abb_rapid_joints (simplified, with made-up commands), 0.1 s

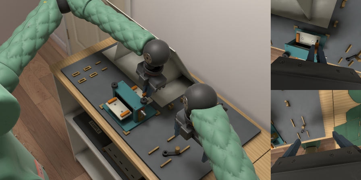R joints 114 60 -96 129 -72 94 -114, 573 -241 171, 0 0 -100, 4 -100 0, 109. L joints 103 34 -91 117 104 -99 86, 621 49 123, -6 14 -99, 5 -99 -14, 10. Torso joints 490. Camera 109 -620 1033, 39 56 -73, 82 -57 -1
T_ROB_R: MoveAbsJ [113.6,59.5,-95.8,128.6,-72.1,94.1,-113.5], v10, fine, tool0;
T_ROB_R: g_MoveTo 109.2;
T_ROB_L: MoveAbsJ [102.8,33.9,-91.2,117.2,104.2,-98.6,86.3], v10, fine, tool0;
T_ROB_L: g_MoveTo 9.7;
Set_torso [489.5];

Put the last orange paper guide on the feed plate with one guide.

T_ROB_R: MoveAbsJ [113.6,59.7,-95.8,128.6,-72.2,94.1,-113.7], v10, fine, tool0;
T_ROB_L: MoveAbsJ [101.0,33.9,-92.2,117.9,101.9,-97.4,86.8], v200, fine, tool0;
T_ROB_L: g_MoveTo 0.0;
